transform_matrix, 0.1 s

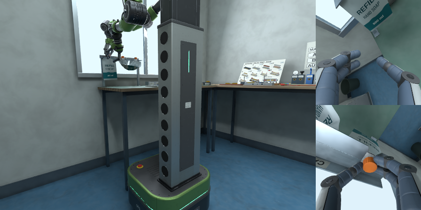R 659 131 1108, 15 10 -98, -57 82 0, 18, tips 0 -17 144, 12 18 145, -12 18 146. L 464 183 1046, 73 15 -66, -39 -70 -59, 32, tips 0 25 146, 12 -24 147, -12 -24 147. Base. Camera -779 665 864, 79 -59 -15, -60 -80 -1
right matrix: -0.810 -0.568 0.148 0.659 -0.558 0.823 0.103 0.131 -0.181 0.001 -0.984 1.108; gripper: 0.018; thumb: 0.000 -0.017 0.144; index: 0.012 0.018 0.145; middle: -0.012 0.018 0.146
left matrix: 0.555 -0.394 0.732 0.464 -0.697 -0.702 0.150 0.183 0.455 -0.594 -0.664 1.046; gripper: 0.032; thumb: 0.000 0.025 0.146; index: 0.012 -0.024 0.147; middle: -0.012 -0.024 0.147
base: 0.000 0.000 0.000

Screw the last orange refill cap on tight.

right matrix: -0.950 -0.262 0.173 0.659 -0.257 0.965 0.046 0.132 -0.179 -0.001 -0.984 1.109; gripper: 0.003; thumb: 0.000 -0.007 0.141; index: 0.012 0.010 0.143; middle: -0.012 0.008 0.143
left matrix: 0.555 -0.395 0.732 0.465 -0.697 -0.701 0.150 0.183 0.454 -0.594 -0.664 1.046; gripper: 0.031; index: 0.012 -0.023 0.146
